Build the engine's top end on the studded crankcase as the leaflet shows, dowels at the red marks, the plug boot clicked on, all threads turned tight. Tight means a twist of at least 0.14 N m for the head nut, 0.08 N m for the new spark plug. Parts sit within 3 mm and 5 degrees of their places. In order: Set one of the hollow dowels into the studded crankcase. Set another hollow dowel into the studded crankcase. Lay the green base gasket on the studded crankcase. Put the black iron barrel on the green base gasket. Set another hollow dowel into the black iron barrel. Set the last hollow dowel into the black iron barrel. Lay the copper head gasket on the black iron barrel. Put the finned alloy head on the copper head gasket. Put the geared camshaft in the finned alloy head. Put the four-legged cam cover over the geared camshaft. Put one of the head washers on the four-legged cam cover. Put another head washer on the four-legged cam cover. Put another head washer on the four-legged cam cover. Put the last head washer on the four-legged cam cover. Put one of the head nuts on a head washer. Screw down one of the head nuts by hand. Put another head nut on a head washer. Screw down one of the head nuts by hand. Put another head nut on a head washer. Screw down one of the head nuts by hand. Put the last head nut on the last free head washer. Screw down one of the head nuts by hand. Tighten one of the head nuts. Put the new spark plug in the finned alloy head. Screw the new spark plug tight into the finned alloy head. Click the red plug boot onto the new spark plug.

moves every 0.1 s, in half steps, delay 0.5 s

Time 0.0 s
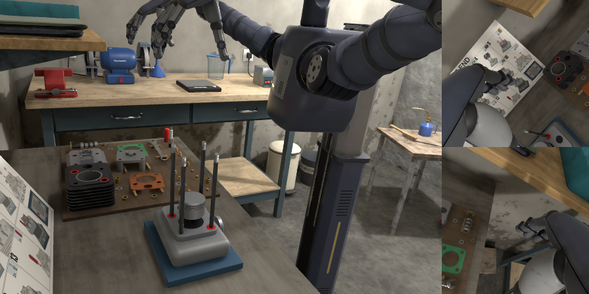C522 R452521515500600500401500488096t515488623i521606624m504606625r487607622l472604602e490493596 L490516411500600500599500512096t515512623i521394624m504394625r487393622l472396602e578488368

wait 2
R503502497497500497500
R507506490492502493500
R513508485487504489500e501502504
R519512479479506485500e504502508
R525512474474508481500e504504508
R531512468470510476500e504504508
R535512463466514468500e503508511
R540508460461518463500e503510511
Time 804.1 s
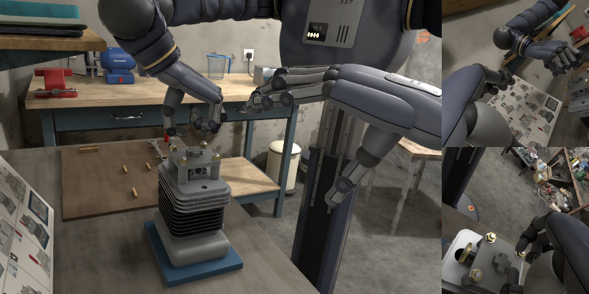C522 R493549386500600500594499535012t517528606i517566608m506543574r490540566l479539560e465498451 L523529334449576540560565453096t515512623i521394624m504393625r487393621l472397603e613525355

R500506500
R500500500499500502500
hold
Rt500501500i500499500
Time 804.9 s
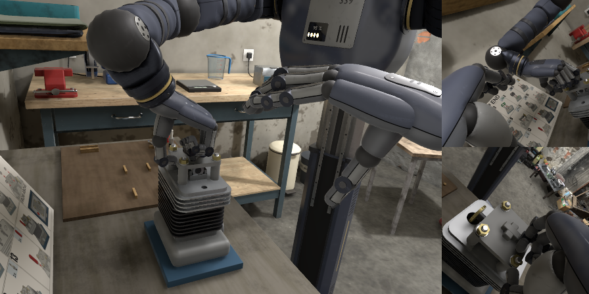C522 R490557379500600500582500558012t517528606i517566608m506543574r490540566l479539560e479500437 L523529334449576540560565453096t515512623i521394624m504393625r487393621l472397603e613525355

Ri500495500
Rt500504500i500495500
R500500500i501495500
Rt500502500i501495500
Rt500502500i500499500
Ri500500499
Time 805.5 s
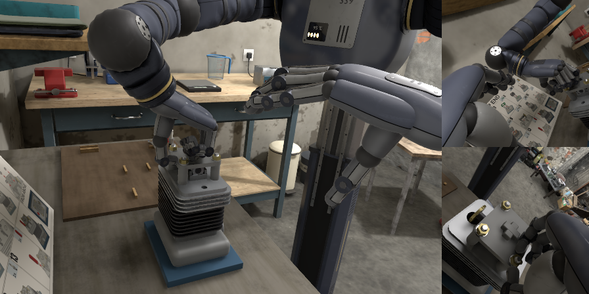C522 R490557379500600500582500558010t517529607i517565608m506543574r490540566l479539560e479500437 L524529334449576540560565453096t515512623i521394624m504393625r487393621l472397603e613525355

Rt501505496i501492495m500500499r500500499l500501499
Rt502513492i503484491m501500497r500500497l501500497
Rt503517489i505479486l501500497
Rm500500497r500500497l501501497
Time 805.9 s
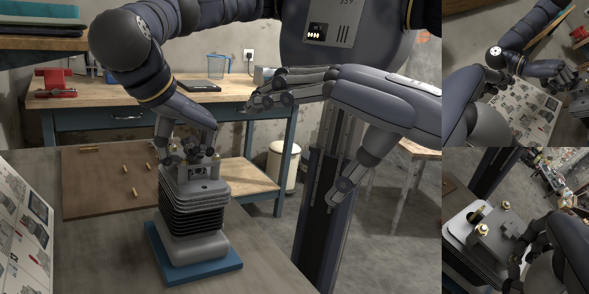C522 R491557379500600500582500558003t517534607i518560609m506543574r490540566l479539560e479500437 L524529334449576540560565453096t515512623i521394624m504393625r487393621l472397603e613525355

R498500499500508500500t502519489i504479486m500500497r500500497l501501497e494496506
R499500497500516500500i505479486m500500497e488494511
R499500496500528500500m500500497r500500497l500500498
R500500494498538499500t503518489m500500497r500501497l500500498
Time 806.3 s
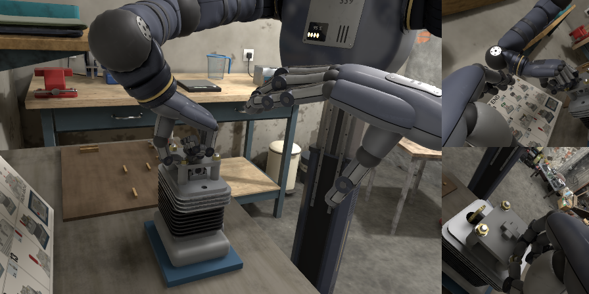C522 R491557379500600500582500558002t518535606i518560608m506543572r490540564l479539558e479500437 L524529334449576540560565453096t515512623i521394624m504393625r487393621l472397603e613525355

R498500493498544499500t503517490i504481487m500500497l500500498
R497500495500544500500m500500497r500501498l500501498
R497502495500534500500t503516490i504482488r500501498
R497502495500524500500m500501498l500501499
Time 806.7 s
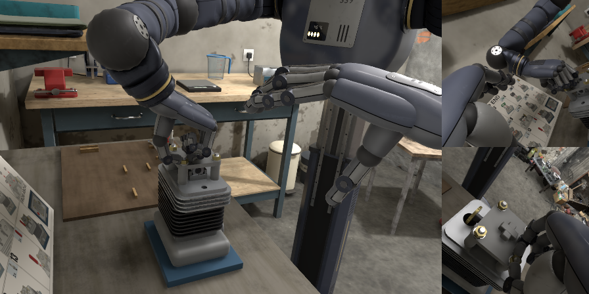C522 R491557379500600500585500553001t517535606i518559609m506543569r490540561l479540555e478499438 L524529334449576540560565453096t515512623i521394624m504393625r487393621l472397603e613524355

Ri503482489r500501499l500501499
Rt503515490i503483489m500501499r500501499
R497502497498502499500t503515491m500501499r500502499
hold
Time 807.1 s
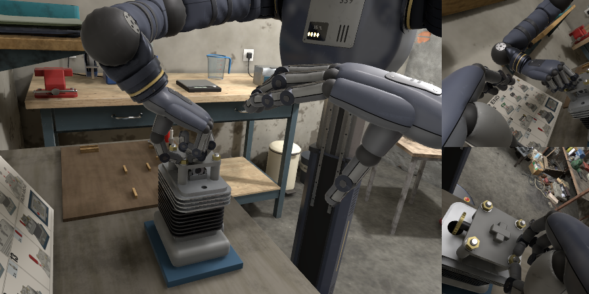C522 R491557378500600500598500522001t516535606i519559609m507543565r490541558l478541552e471501445 L524529334449576540560565453096t515512623i521394624m504393625r487393621l472397603e613525355

hold
Rt502511494i501487493
Rt501504498i500495498
Rt500499500i500501500
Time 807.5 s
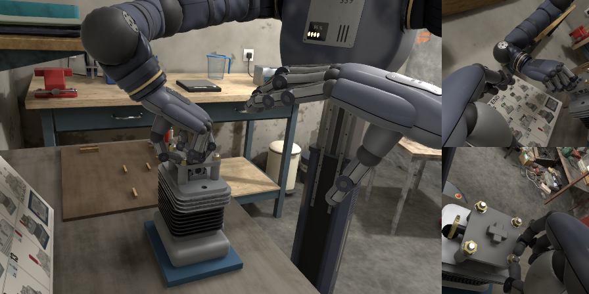C522 R491557378500600500599500515002t517535606i519559609m507544563r490542556l478542551e469501447 L524529334449576540560565453096t515512623i521394624m504393625r487393621l472397603e613525355

Rt499497500i499502500
R498502499t500496501i500504500
Rt500495500i500504500
Ri499505499m500499505r500500503l500498504
Ri498504499m500498507r500499504l500499503
Ri498502499m500499508r500497507l501498506
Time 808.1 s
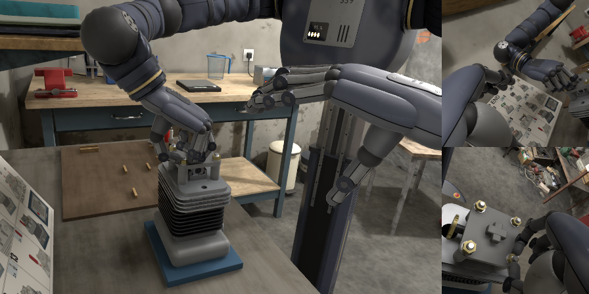C522 R491557378500600500599500514003t518534607i520559609m506545563r490543556l478542551e469502448 L524529334449576540560565453096t515512623i521394624m504393625r487393621l472397603e613525355

Rm500500506r500499504l500500503
Ri499499500m500500504r499500503l500500503
Rm500500503r500500502l500500502
Rr500500502
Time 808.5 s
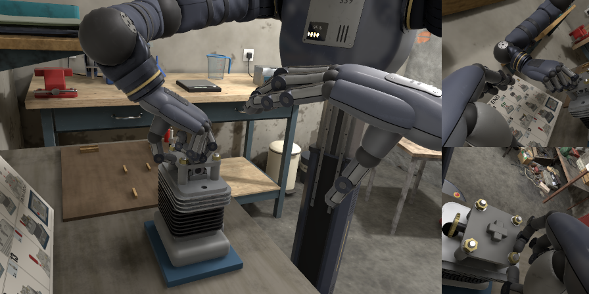C522 R490557378500600500599500514010t517529606i520564608m507545564r490543556l478541552e469502448 L523529333449576540560565453096t515512623i521394624m504393625r487393621l472397603e613525355

Rr500500502
Rr500500502l501500501
R500498500500496500500r500499501
R499500502500474500500r500499501
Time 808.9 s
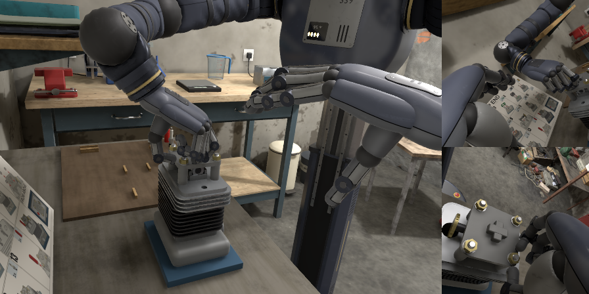C522 R490557378500600500599500514011t517529606i518566607m506544572r490541562l478540557e469502448 L524529334449576540560565453096t515512623i521394624m504393625r487393621l472397603e613525355

R499500504500450500500
R501500503502440501500e548480452
R503498503502444501500l500499500
R501498503500464500500
hold
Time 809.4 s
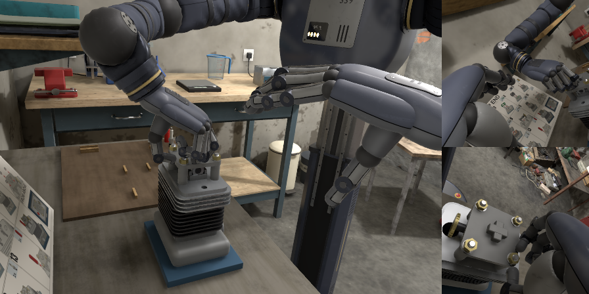C522 R490557378500600500598500518011t517528606i517566608m507543574r490541566l479540559e469502447 L523529334449576540560565453096t515512623i521394624m504393625r487393621l472397603e613525355

hold
hold
hold
hold
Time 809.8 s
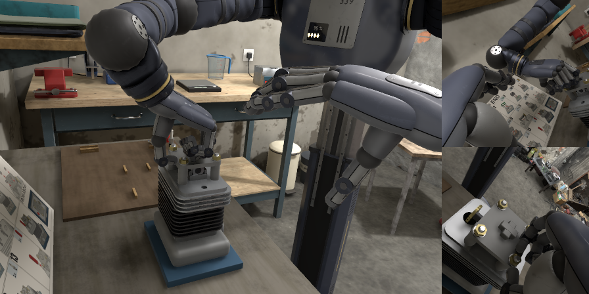C522 R491557378500600500583500555011t517528606i517566608m507543574r490540566l479539559e478499438 L524529333449576540560565453096t515512623i521394624m504393625r487393621l472397603e613525355

Rt500504500i500496500
Rt500505500i500495500
Ri500495500
Ri501495500
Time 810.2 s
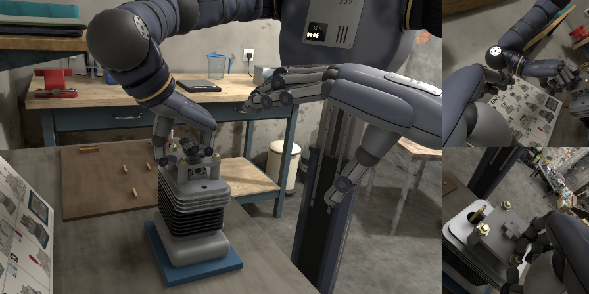C522 R490557379500600500582500557011t517528606i517566608m507543574r490540566l479539559e479499437 L523529334449576540560565453096t515512623i521394624m504393625r487393621l472397603e613525355

Rt500501500i501495500
Rt500501500i500500499
Rt500502500
Rt500502498i500496498
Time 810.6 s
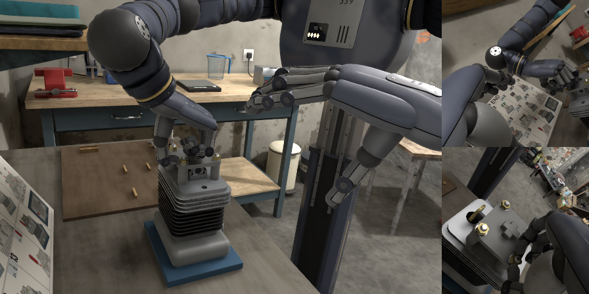C522 R490557378500600500582500557007t517531606i518563608m507543574r490540566l479539559e479499437 L524529333449576540560565453096t515512623i521394624m504393625r487393621l472397603e613525355

Rt501509495i502487495m500500497r500500498l500501498
Rt502515491i504481490r500500497l501500497
Rt502517489i504480487m500500497r500500497l501501497
Rt503519489i505480487m500500497r500500497l501501497
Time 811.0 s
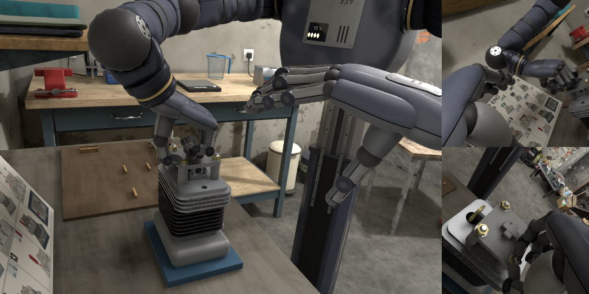C522 R491557379500600500582500557003t517534607i518559608m507543574r490540566l479539559e479499437 L524529334449576540560565453096t515512623i521394624m504393625r487393621l472397603e613525355

Ri504480487m500500497r500500497
Rt502518489i504481487m500500497r500500497l500500498
Rt502517490i504482488m500500497r500500497l500500498
Rt502516491i504483489m500500497l500500498
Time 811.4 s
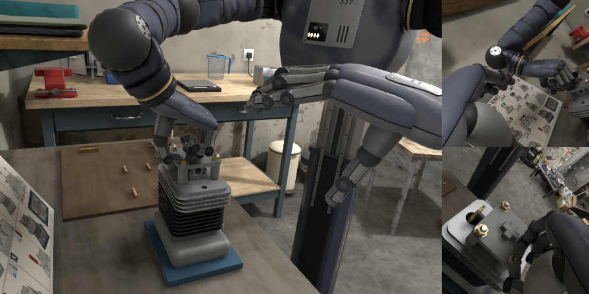C522 R491557379500600500582500557001t517535606i518558608m507543571r490540564l479539557e479499437 L524529334449576540560565453096t515512623i521394624m504393625r487393621l472397603e613525355

Rt502515491m500500497r500501497l500501498
Rt502514492i504484490m500500497
Rm500501498l500501499
Rr499501499l500501499
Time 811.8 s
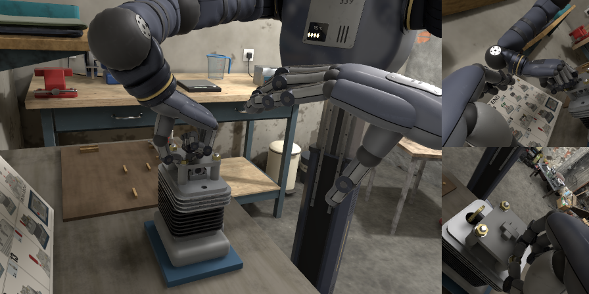C522 R491557379500600500582500557001t518535606i518558609m507544568r490540560l479540554e479498437 L524529334449576540560565453096t515512623i521394624m504393625r487393621l472397603e613525355

R498502499500502500500t502513492m500501499
R499502497500512500500i503485490r500501499
R499502497500520500500r500502499
R499502497500516500500i503485491
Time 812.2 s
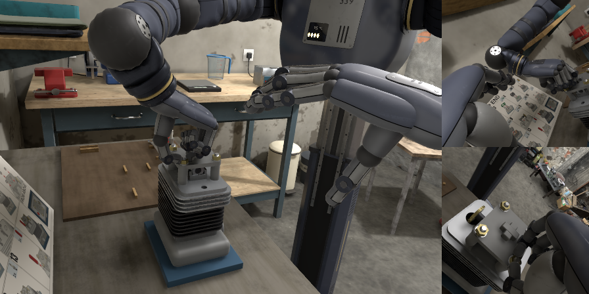C522 R491557379500600500582500557001t517535606i518558609m507544564r490541557l479541552e479499437 L524529334449576540560565453096t515512623i521394624m504393625r487393621l472397603e613525355

hold
hold
hold
R499502497500510500500
R499502496500518500500
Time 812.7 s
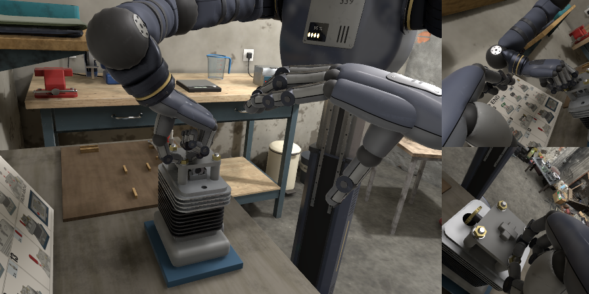C522 R491557378500600500586500551002t518535606i520558608m507545563r490542556l478542551e477499439 L524529334449576540560565453096t515512623i521394624m504393625r487393621l472397603e613525355

R499502496500514500500
hold
hold
R499502496500510500500
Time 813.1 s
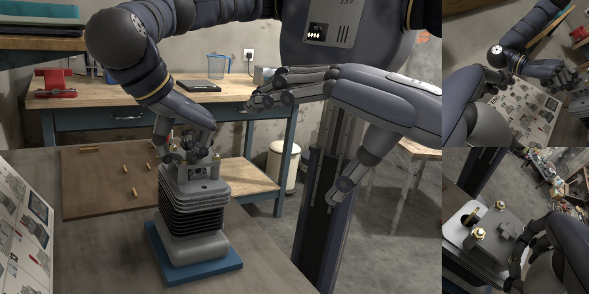C522 R491557379500600500587500549002t517535606i519558608m507545563r490543556l478542551e477499439 L524529334449576540560565453096t515512623i521394624m504393625r487393621l472397603e613525355

R500502494498518499500
R498502493498514499500
hold
hold
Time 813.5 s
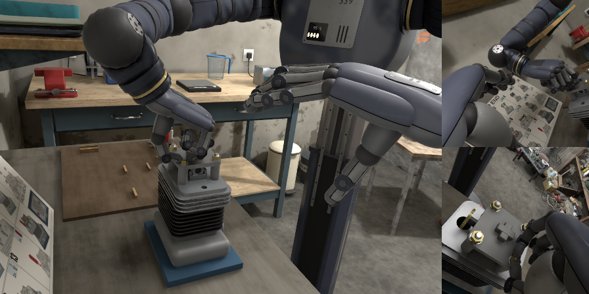C522 R491557379500600501591500541002t516535606i519558608m507545563r490543556l478542551e475500441 L524529334449576540560565453096t515512623i521394624m504393625r487393621l472397603e613525355

R498502493500512500500
R498502493500520500500
R498502493500516500500
hold
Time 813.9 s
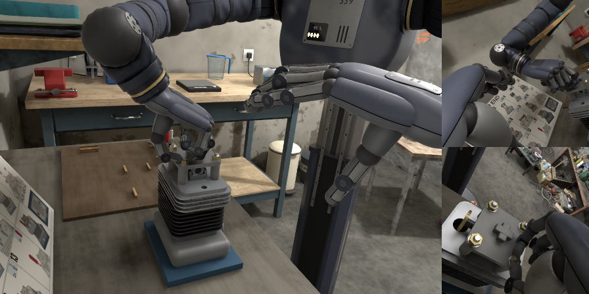C522 R491557379500600500594500534002t516535606i519559609m507545563r490543556l478542551e473500443 L524529334449576540560565453096t515512623i521394624m504393625r487393621l472397603e613525355

hold
R498502493500510500500t506514493
R498502493500518500500
R498502493498516499500
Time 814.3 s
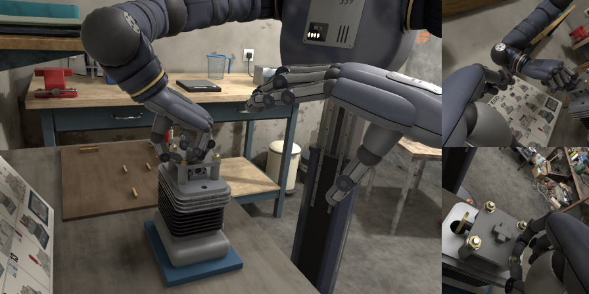C522 R490557379500600500596500529002t515535606i519559609m507545563r490543556l478542551e471501445 L524529334449576540560565453096t515512623i521394624m504393625r487393621l472397603e613525355

hold
hold
hold
Rt504507497i501492496
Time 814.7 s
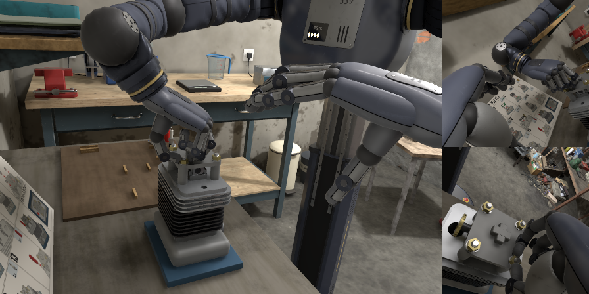C522 R490557379500600501597500522002t515534606i519559609m507545563r490543556l478542551e470501446 L524529334449576540560565453096t515512623i521394624m504393625r487393621l472397603e613525355

Rt500501500i500499500
Rt500498500i500501500
Rt499497500i499503500
R499502496t500495501i500504499
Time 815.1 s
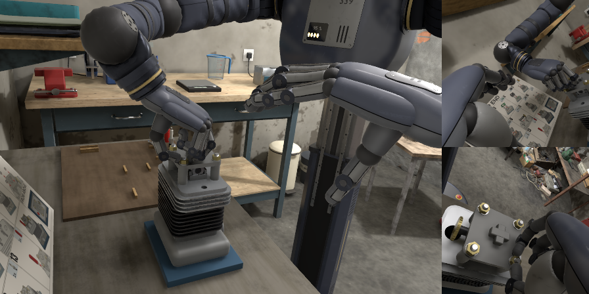C522 R490557379500600500599500516002t515534606i519559609m507545563r490543556l478542551e469502448 L524529334449576540560565453096t515512623i521394624m504393625r487393621l472397603e613525355

Rt500495500i499507499m500499503r500499502l500499501
Rt502497500m500499506r500496504l500500503
Ri498502500r500499505l500499503
Rm500500506r500499503l501498506
Ri499499500m500500506r500500502
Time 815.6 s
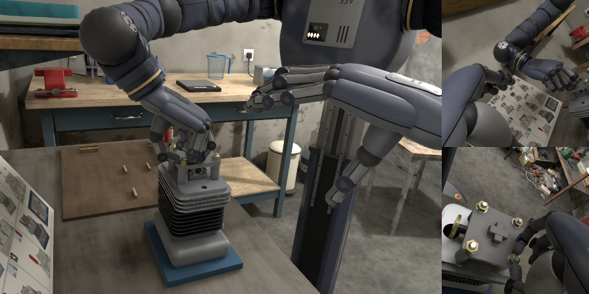C522 R490557378500600500599500516005t515533606i520561609m507545563r490543556l478542551e469502448 L524529334449576540560565453096t515512623i521394624m504393625r487393621l472397603e613525355

Rt501500500r500500502l500500503
Rr500500502l500500502
Rr500500502
R499492502500502500500r500500502
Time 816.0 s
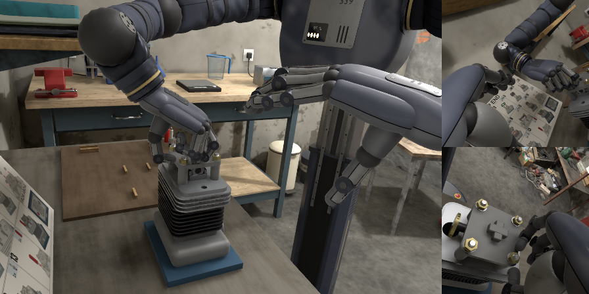C522 R490557378500600500599500516012t516529606i518567608m507544568r490540560l478541553e469502447 L524529334449576540560565453096t515512623i521394624m504393625r487393621l472397603e613525355

R499476502499506502500r500500502
R499466504499516502500r500500502e479480521
R498466508500530500500e469482532
R498470514500542500500e459486550
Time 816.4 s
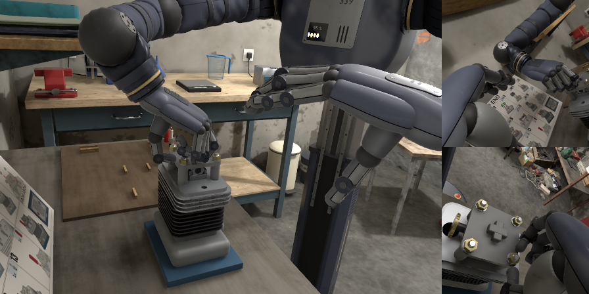C522 R490557378500600500599500516011t517528606i517566608m507544574r490541563l478540558e469502447 L524529334449576540560565453096t515512623i521394624m504393625r487393621l472397603e613525355

R495474524500552500500
R492480531501556498500t500499500
R489488534501556498500
R487496536500556500500
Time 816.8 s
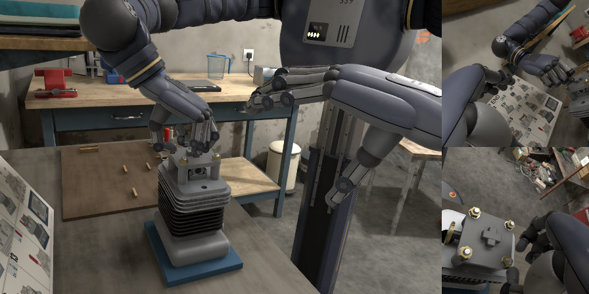C522 R490553378499600500600501510011t517529606i517566608m507544574r490541565l478539559e467499450 L524529333449576540560565453096t515512623i521394624m504393625r487393621l472397603e613525355

R484504533500558500500e469492580
R483514526498556499500e476492570
R485522521498556499500e483490555
R489526515500550500500
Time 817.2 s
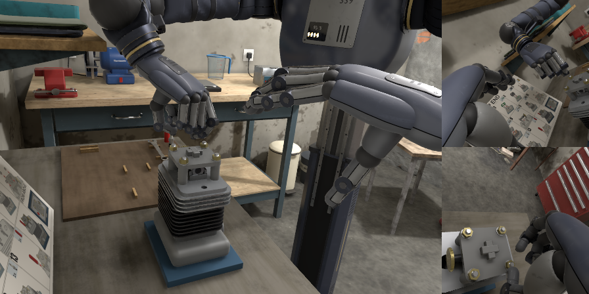C522 R489547383499600500595501468012t517528606i517566608m507544574r490541566l478539559e457497463 L523529334449576540560565453096t515512623i521394624m504393625r487393621l472397603e613525355

R492528512501540498500
R494528506501528498500
R497528503500514500500
R499522502
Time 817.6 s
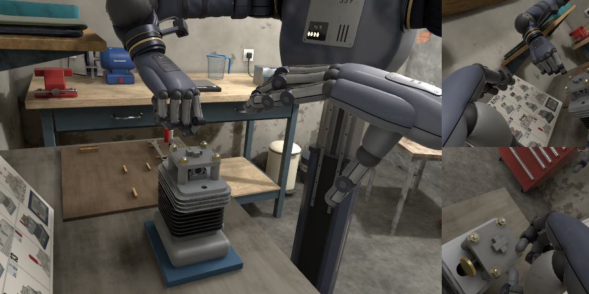C522 R485549390499600500573500432012t517528606i517566608m507544574r490541566l478539559e451496480 L524529334449576540560565453096t515512623i521394624m504393625r487393621l472397603e613524355

hold
hold
R500500500
hold
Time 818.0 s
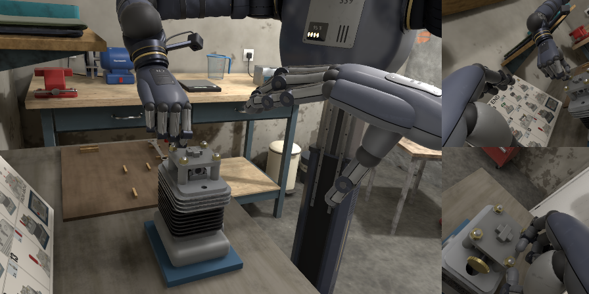C522 R484555392500600500552500415012t517528606i517566608m507544574r490541566l478539559e449496487 L524529334449576540560565453096t515512623i521394624m504393625r487393621l472397603e613525355

Rt500501500
R501500498
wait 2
R500500500t500504500i500495500
Ri501495500
Rt500504500i501494500
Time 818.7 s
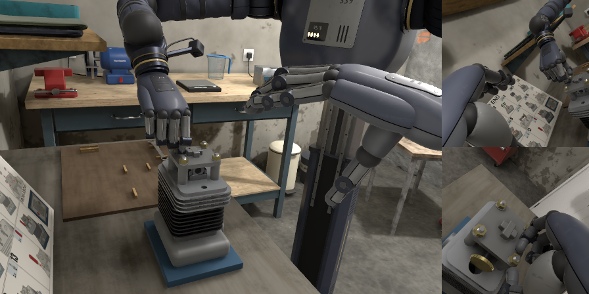C522 R484557392500600500552500414012t517528606i517566608m507544574r490541566l478539559e449497487 L524529334449576540560565453096t515512623i521394624m504393625r487393621l472397603e613525355

R500500500i501494500
hold
Rt500502500i500499499
Rt500501499i500496498
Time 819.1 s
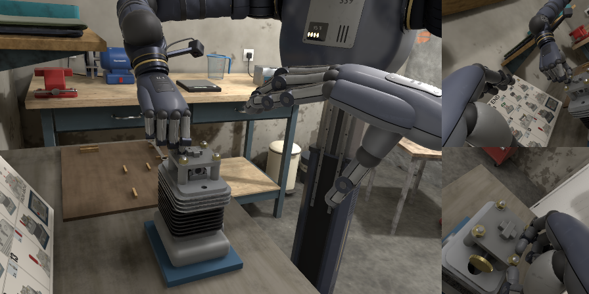C522 R484557392500600500552500415008t517530606i518564608m507544574r490541566l478539559e449497487 L524529334449576540560565453096t515512623i521394624m504393625r487393621l472397603e613525355

Rt501509495i502489494m500500498r500500498l501500499
Rt502516490i504483489m500500497r500500497l501500497
Rt502517489i504481487m500500497
Rt502518489i504480487m500500497r500500497
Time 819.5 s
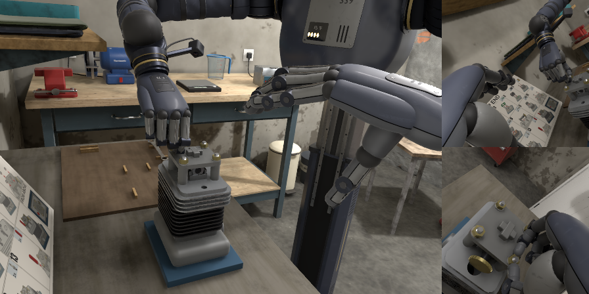C522 R484557392500600500552500415003t517533607i518559609m507544574r490541566l478539559e449497487 L524529333449576540560565453096t515512623i521394624m504393625r487393621l472397603e613525355

R497500501500510500500t502518490m500500497r500500497l500500498
R497500501500522500500t502517490i504481488m500500497l500500498
R496502501500528500500t502516491i503482489m500500497r500500497l500501498
R494502500500526500500t502514492i503484490m500500497l500501498
R494502500500518500500t503513492i503485490m500500497r500501497l500501498
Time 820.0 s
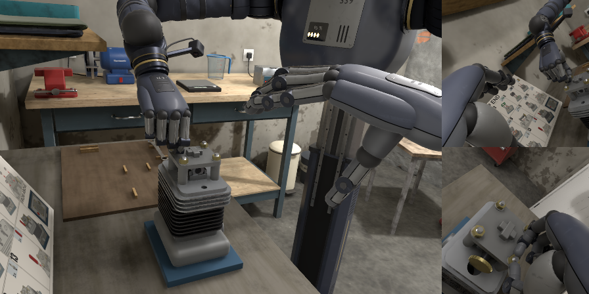C522 R484557392500600500552500415001t517534606i518558608m507544571r490541563l479539557e449497487 L524529333449576540560565453096t515512623i521394624m504393625r487393621l472397603e613525355

Rt503512493i503486491m500500497l500501498
Rt502511494i503487492m500501498l500501498
Rm500501498r499501499
hold
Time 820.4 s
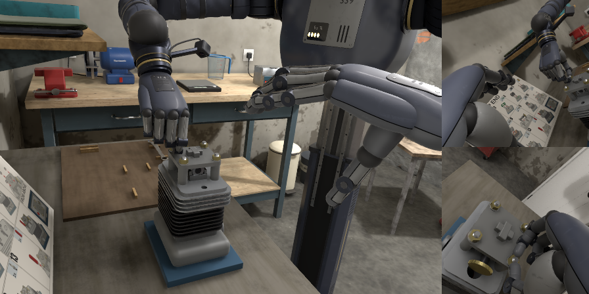C522 R484557392500600500543500410001t517535606i519558609m507544568r490540560l479540555e449496488 L524529334449576540560565453096t515512623i521394624m504393625r487393621l472397603e613525355

R496502501500510500500t502510494r500501499
R494502500500518500500r500501499
R494502500500514500500
hold
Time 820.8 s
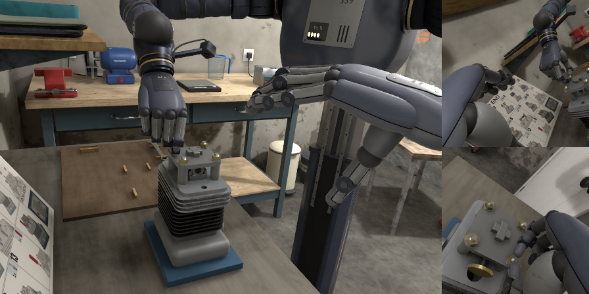C522 R484557391500600500533500406001t517534606i518557609m507544564r490541557l478541552e449496488 L524529334449576540560565453096t515512623i521394624m504393625r487393621l472397603e613525355

R496502501
hold
R496502501500502500500
R496502501500512500500
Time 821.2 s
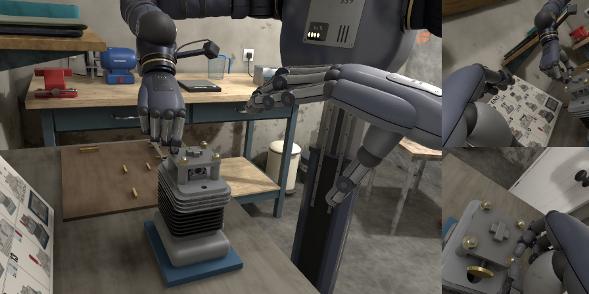C522 R483557391500600500526500403002t518534606i518557608m507545563r490542556l478542551e449496489 L524529334449576540560565453096t515512623i521394624m504393625r487393621l472397603e613525355

R495502503500522500500e500496500
R496502501500516500500
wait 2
R497502501
Rt501510495i502489494
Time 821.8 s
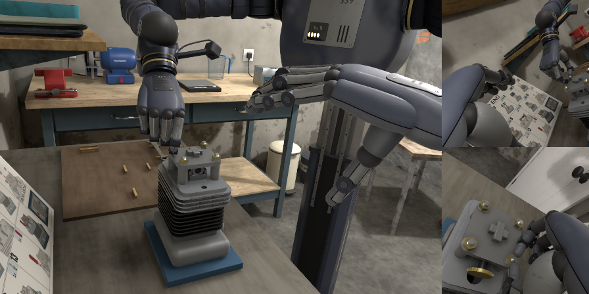C522 R483557392500600500522500402002t518534606i518557608m507545563r490543556l478542551e449496489 L524529334449576540560565453096t515512623i521394624m504393625r487393621l472397603e613525355

Rt500504498i501495498
Rt500499500i500501500
Rt500498500i500502500
Rt500496500i499503500
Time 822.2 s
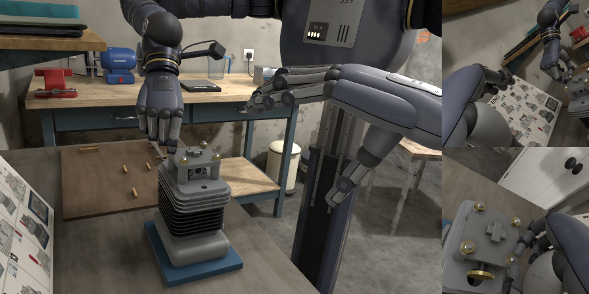C522 R483557392500600500515500401002t518534606i518557608m507545563r490543556l478542551e449495489 L524529334449576540560565453096t515512623i521394624m504393625r487393621l472397603e613524355

Rt500495500i500504500
Rt500496500i499507499m500499504r500500503l500500502
Ri499507499m500499506r500499504l500499503
Ri499504499m500500506r500498507l501497504
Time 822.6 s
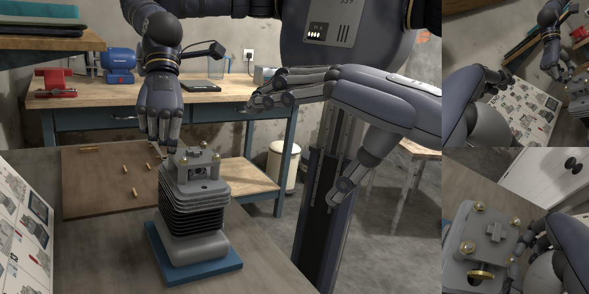C522 R483557392500600500515500401003t518534606i518558609m507545563r490543556l478542551e449495489 L524529334449576540560565453096t515512623i521394624m504393625r487393621l472397603e613525355

Ri500501500m499500506l501498505
Ri500499500m499500506r500500503l500500503
Rr500500502l500500503
Rm500500502r500500502
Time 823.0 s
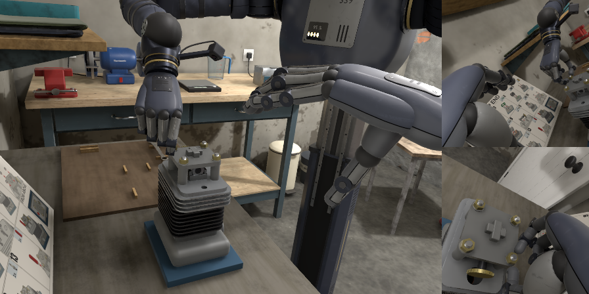C522 R483557392500600500515500401011t517528606i518564608m507544565r490542557l478541552e449496489 L523529334449576540560565453096t515512623i521394624m504393625r487393621l472397603e613525355

hold
Rm500500501r500500502l501500501
hold
R502500501500488500500
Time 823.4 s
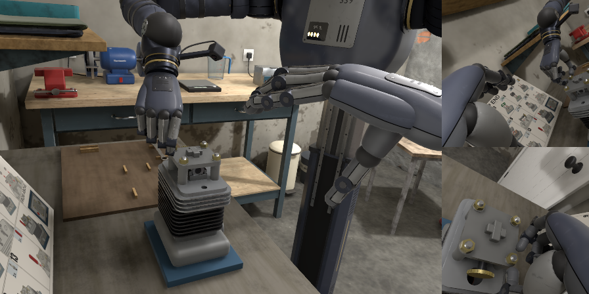C522 R483557392500600500515500401012t518528606i517567608m506544573r490541563l478540557e449496489 L523529334449576540560565453096t515512623i521394624m504393625r487393621l472397603e613524355

R502500501500472500500
R504500501500464500500
R504500501500462500500
R504498499500474500500
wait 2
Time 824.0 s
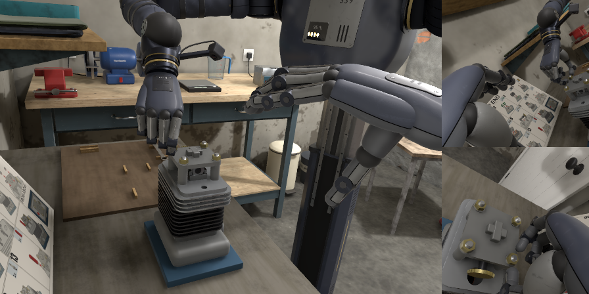C522 R483557392500600500519500402012t518528606i517566608m506543574r490541566l479539559e449495489 L524529334449576540560565453096t515512623i521394624m504393625r487393621l472397603e613524355

Rt500502500i500498500
Rt500505500i501495500
hold
Ri501495500
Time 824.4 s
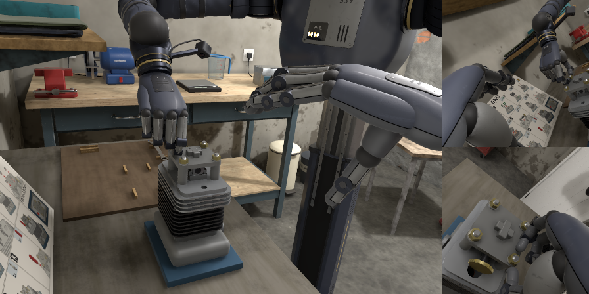C522 R484557392500600500542500409012t518528606i517566608m506543574r490541566l479539559e449495488 L523529334449576540560565453096t515512623i521394624m504393625r487393621l472397603e613524355

Ri500495500
Rt500501500i500495500
Rt500502500
Rt500503500i500500499
